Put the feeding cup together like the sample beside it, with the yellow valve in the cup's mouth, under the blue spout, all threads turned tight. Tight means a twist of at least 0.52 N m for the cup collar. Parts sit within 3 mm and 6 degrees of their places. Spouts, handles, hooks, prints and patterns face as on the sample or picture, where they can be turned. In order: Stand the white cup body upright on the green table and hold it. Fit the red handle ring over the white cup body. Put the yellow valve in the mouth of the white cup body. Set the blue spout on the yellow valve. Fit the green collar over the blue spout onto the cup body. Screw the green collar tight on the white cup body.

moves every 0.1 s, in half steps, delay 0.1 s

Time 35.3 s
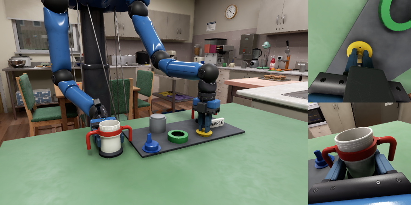C514 R465568393544514411410500456065e382529492 L551573428501600500424500565015e509505495

hold
L500492500
L500480500
L486468495
L462458487
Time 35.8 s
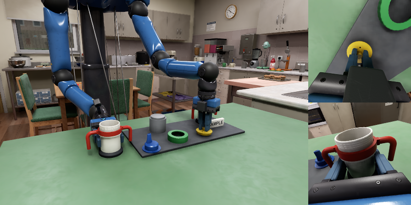C514 R465568393544514411410500456065e382529492 L551571428501600500424501565015e509505495

L437458477
L420462470
L413466467
L410468467
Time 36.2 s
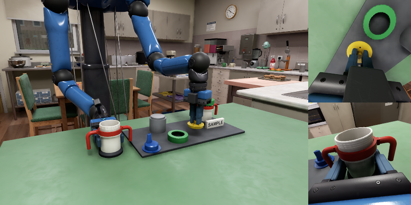C514 R465568393544514411410500456065e382529492 L539562423501600500424501565015e503507494

L411470468
L411470468
L411470465
L410470467
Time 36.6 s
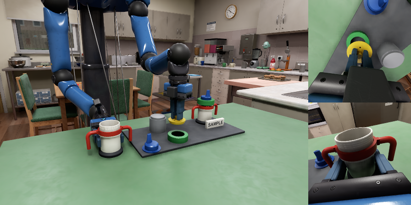C514 R465568393544514411410500456065e382529492 L519555416501600500424501565015e494507491

L410470467
L411470465
L411470465
L411470468
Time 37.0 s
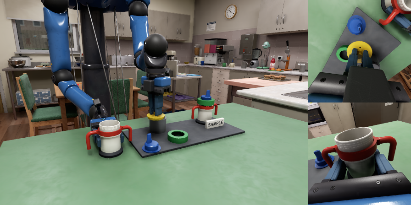C514 R465568393544514411410500456065e382529492 L499549408501600500424501565015e486504486

L411470468
L410468467
L411474468500500503500
L416482469
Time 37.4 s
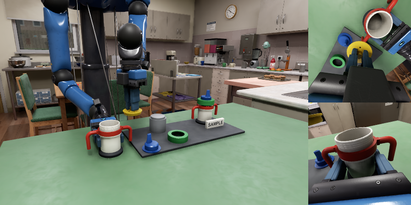C514 R465568393544514411410500456065e382529492 L479542401501600500424501565015e477499479

L434494475
L456508485
L478514493
hold
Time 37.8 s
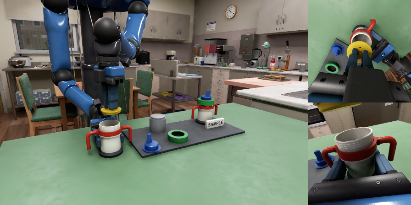C514 R465568393544514411410500456065e382529492 L464541396500600501424500565015e471492474

hold
hold
hold
L500516500
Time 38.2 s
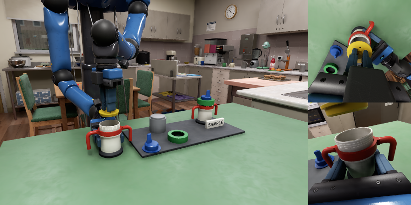C514 R465568393544514411410500456065e382529492 L464542395500600500424500565015e470492474

L500532500498500499500
L502536501
L500530500
L500524500
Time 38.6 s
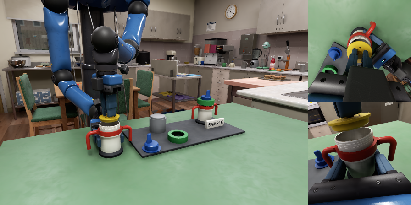C514 R465568393544514411410500456065e382529492 L464547395500600500424500565015e470493475

L500518500
hold
L500502500
hold
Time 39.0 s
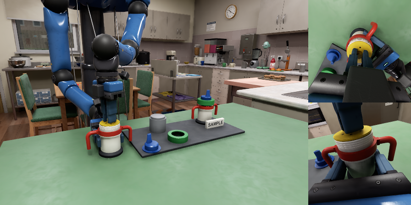C514 R465568393544514411410500456065e382529492 L464552395500600500424500565015e470493475

hold
L500500500500500500540
L500500500500500500540
L500498500500500500540
L500498500500500500540
L500500500500500500540
L500500500500500500527
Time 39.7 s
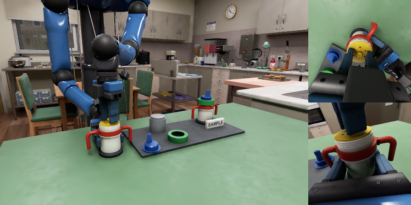C514 R465568393544514411410500456065e382529492 L464551395500600500424500565041e470493475

hold
hold
hold
hold
L500492500
